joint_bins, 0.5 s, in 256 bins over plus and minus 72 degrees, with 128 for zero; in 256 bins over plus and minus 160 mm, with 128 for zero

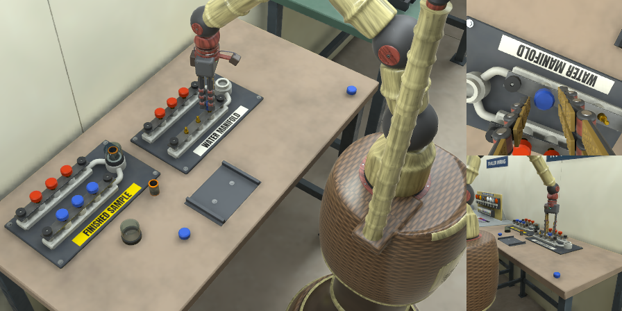R joints -9 18 32 86 0 43 -22, 614 89 990, 0 0 -100, -51 86 0, 40. Torso joints 286. Base. Camera -358 1042 2297, 44 -48 -76, -74 -67 0

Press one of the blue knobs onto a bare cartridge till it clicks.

128 128 128 128 128 128 128 23 128 128 128 128
